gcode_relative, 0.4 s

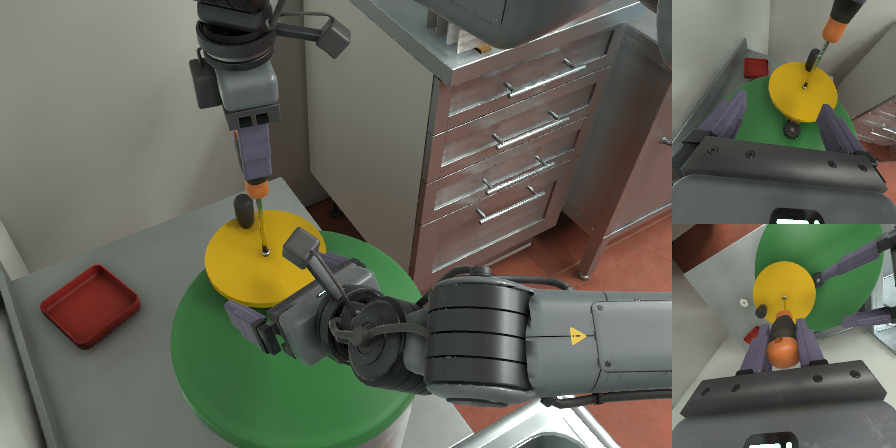R 358 32 450, -1 0 -100, 37 93 -1, 33. L 400 129 351, 1 -86 -52, -100 -2 0, 94. Base. Camera 619 501 920, -42 -53 -74, -78 62 0

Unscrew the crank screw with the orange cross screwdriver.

T1 G91 G1 X-1.5 Y-0.4 Z4.0 A0.1 B-0.1 C-37.0 S0.4
